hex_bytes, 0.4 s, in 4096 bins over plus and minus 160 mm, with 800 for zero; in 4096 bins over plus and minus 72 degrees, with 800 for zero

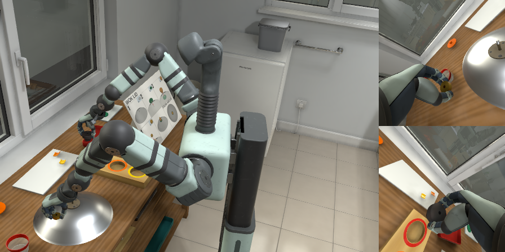R -375 939 1446, 1 100 -1, -89 1 45, 39, tips 12 10 104, 20 63 105, 5 62 105, -9 36 47. L -380 975 989, 1 100 -1, 99 -1 -13, 20, tips 13 -22 104, 21 -54 106, 5 -55 105, -9 -36 47. Base. Camera 1131, 4 51 86, 100 -7 0

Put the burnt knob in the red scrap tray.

3D6A378088018029B4B33800800800800800800800800800800800800800800800800800800EEF800800800800800800800800800800800800800800800
